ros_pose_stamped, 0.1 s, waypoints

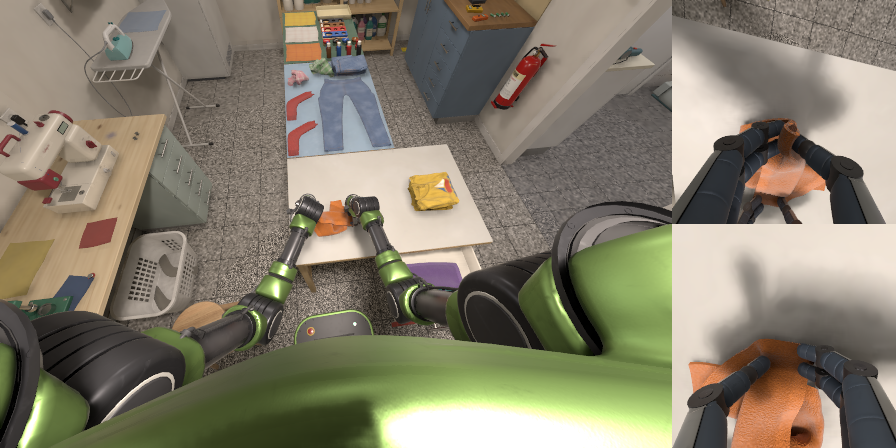R 569 -156 840, 6 1 -100, -96 -29 -6, 29, tips 0 -24 146, 12 22 146, -12 22 147. L 562 26 897, 8 1 -100, 99 7 8, 0, tips 0 11 146, 12 -7 147, -12 -6 147. Base. Head -9 63. Camera 95 -10 1744, 45 -7 -89, -15 -99 0
right_pose: {position: {x: 0.5688, y: -0.1561, z: 0.8402}, orientation: {x: -0.803, y: 0.595, z: -0.019, w: 0.021}}
right_gripper: {position: 0.0289}
right_thumb: {thumb_x: 0.0000, thumb_y: -0.0238, thumb_z: 0.1458}
right_index: {index_x: 0.0115, index_y: 0.0223, index_z: 0.1463}
right_middle: {middle_x: -0.0115, middle_y: 0.0219, middle_z: 0.1466}
left_pose: {position: {x: 0.5624, y: 0.0263, z: 0.8969}, orientation: {x: 0.680, y: 0.732, z: 0.031, w: 0.028}}
left_gripper: {position: 0.0001}
left_thumb: {thumb_x: 0.0000, thumb_y: 0.0106, thumb_z: 0.1459}
left_index: {index_x: 0.0115, index_y: -0.0069, index_z: 0.1474}
left_middle: {middle_x: -0.0115, middle_y: -0.0063, middle_z: 0.1472}
base: {forward: 0.0000, left: 0.0000, turn_left: 0.000}
head: {pan: -0.152, tilt: 1.100}

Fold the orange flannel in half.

right_pose: {position: {x: 0.5712, y: -0.1552, z: 0.8375}, orientation: {x: -0.803, y: 0.595, z: -0.018, w: 0.032}}
right_gripper: {position: 0.0180}
right_thumb: {thumb_x: 0.0000, thumb_y: -0.0179, thumb_z: 0.1459}
right_index: {index_x: 0.0115, index_y: 0.0183, index_z: 0.1463}
right_middle: {middle_x: -0.0115, middle_y: 0.0170, middle_z: 0.1466}
left_pose: {position: {x: 0.5627, y: 0.0265, z: 0.8975}, orientation: {x: 0.679, y: 0.733, z: 0.031, w: 0.028}}
left_gripper: {position: 0.0000}
left_thumb: {thumb_x: 0.0000, thumb_y: -0.0194, thumb_z: 0.1283}
left_index: {index_x: 0.0115, index_y: 0.0163, index_z: 0.1346}
left_middle: {middle_x: -0.0115, middle_y: 0.0165, middle_z: 0.1344}
base: {forward: -0.0001, left: 0.0000, turn_left: 0.000}
head: {pan: -0.160, tilt: 1.100}
